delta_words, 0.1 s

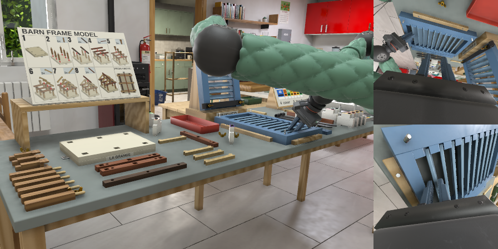R 462 322 1317, -34 82 46, -49 -57 66, 14. L 203 84 1314, 47 81 35, -60 0 80, 27. Base. Camera 364, 1 23 97, 100 -3 0

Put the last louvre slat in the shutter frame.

R right 10 up 34 near 13 tipaway 0 L right 0 tipaway 0 B500500500
